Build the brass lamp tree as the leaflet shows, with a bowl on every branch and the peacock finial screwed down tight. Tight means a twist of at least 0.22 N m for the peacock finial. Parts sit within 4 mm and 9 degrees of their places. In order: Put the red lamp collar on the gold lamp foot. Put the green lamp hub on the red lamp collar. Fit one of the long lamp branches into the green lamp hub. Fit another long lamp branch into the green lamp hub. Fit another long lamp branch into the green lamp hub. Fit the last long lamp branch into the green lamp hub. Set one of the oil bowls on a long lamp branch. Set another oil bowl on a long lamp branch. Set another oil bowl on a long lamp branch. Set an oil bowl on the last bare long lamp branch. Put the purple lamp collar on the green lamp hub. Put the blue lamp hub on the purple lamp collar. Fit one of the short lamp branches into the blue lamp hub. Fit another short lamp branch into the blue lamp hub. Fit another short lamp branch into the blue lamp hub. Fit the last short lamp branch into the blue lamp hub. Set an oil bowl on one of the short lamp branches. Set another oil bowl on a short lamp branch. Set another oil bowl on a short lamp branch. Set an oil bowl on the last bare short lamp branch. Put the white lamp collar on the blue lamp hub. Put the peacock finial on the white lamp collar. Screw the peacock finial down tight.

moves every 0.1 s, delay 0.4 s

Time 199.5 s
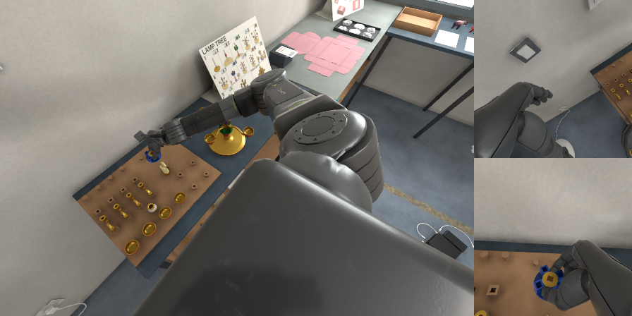C557 R417652356460588475446499584012t515527624i515564625m507545563r490542556l478542551e523581356 L372538248521597485579474445096t515512623i521394624m504394625r487393622l472396602e384533180 E445557

R548462521499490500500
R547463521499489500500
R546464520499489500500
R544465519500489500500
R542466518500490500500
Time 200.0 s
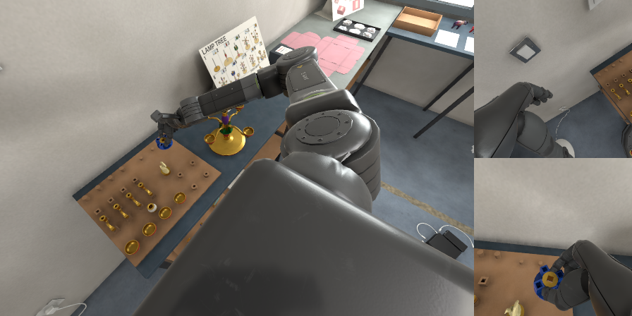C557 R433639364463588472439500579012t514527624i515564625m507545563r490542556l478542551e540567360 L372538248521597485579474445096t515512623i521394624m504394625r487393622l472396602e384533180 E445557

R542466518500490500500
R545463520499489500500
R547461520499489500500
R545462519499490500500
R540466517500492500500
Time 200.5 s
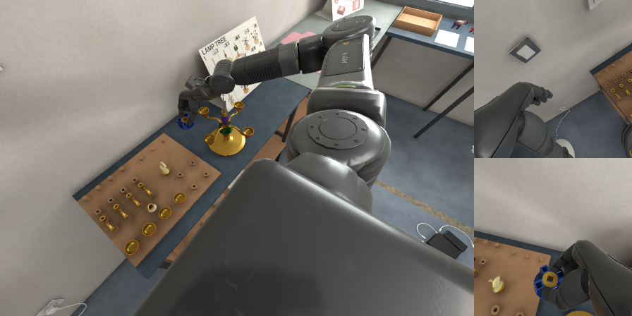C557 R455622374468588465426500567012t514527624i515564625m507545563r490542556l478542551e560552356 L372538248521597485579474445096t515512623i521394624m504394625r487393622l472396602e383533180 E445557

R533472515500494500500
R528479512500496500500
R521490509499497500500t503520494i503481494r500501500
R514500506
R508508503
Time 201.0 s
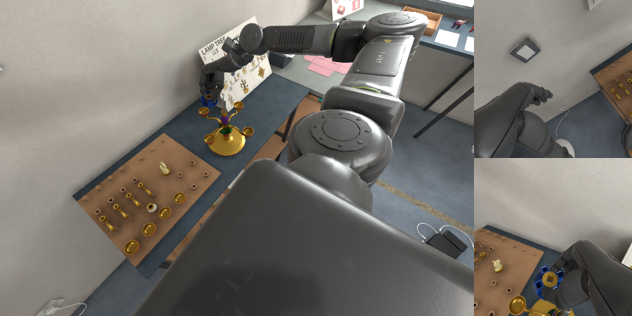C557 R477605383474588460416500555012t514527624i515564625m507545563r490542556l478542551e574548349 L372538248521597485579474445096t515512623i521394624m504394625r487393622l472396602e383533180 E445557

R504511500
R501507499
hold
hold
hold
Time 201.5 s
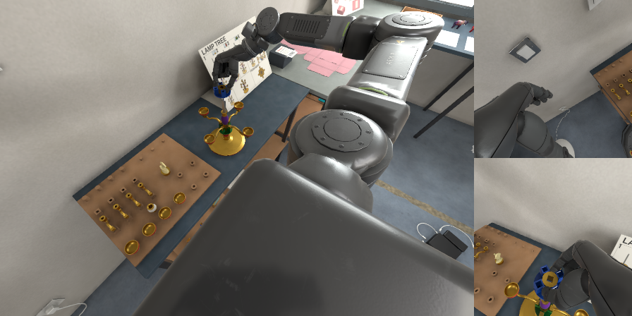C557 R487602388476588459414500551012t515527624i515564625m507545563r490543556l478542551e577547346 L372538248521597485579474445096t515512623i521394624m504394625r487393622l472396602e383533180 E445557

R500502498501500500500
R499505498
R500506498
R499505499
R500506499
R500507499
